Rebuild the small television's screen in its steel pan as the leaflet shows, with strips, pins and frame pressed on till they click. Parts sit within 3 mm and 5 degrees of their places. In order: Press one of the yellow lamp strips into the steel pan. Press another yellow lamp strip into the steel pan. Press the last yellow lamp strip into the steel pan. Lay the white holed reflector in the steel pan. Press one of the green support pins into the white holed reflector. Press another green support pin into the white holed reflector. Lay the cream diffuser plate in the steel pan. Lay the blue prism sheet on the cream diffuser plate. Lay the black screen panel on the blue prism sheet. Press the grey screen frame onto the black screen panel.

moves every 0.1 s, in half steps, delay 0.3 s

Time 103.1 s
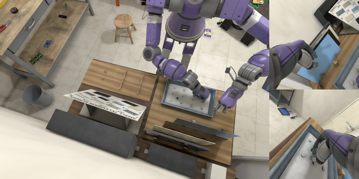C568 R589745333501599484595494471000t518534606i519554607m506543574r490540566e513707397 L592698301490594467566531569014t515468625i523438625m506439625r490460566e674669376

Rt501504499i501496499r500501498
Ri501495498m500500499
Rt501506498i501494498m500500499r500500499
Rt501507497i501494497m500500498r500500499
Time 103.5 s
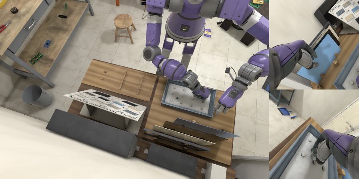C568 R589745333501599484595494471000t518536605i519553607m507543571r490541563e513707397 L592698301490594467566531569014t515468625i523438625m506439625r490460566e674669376

Ri501493497
R498504499t501508496i501492496r500500499
hold
R498510499t501510495i502491495m500501499r500500499
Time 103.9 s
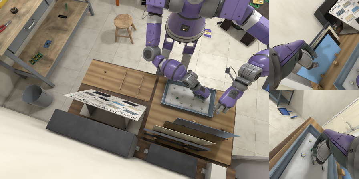C568 R589745333501599483595494471000t518536606i519553607m507543569r490541562e513707397 L592698301490594467566531569014t515468625i523438625m506439625r490460566e674669376

R498514499
R498520499
R497526501t501512494i502490494m500500499r500500499
R497530501
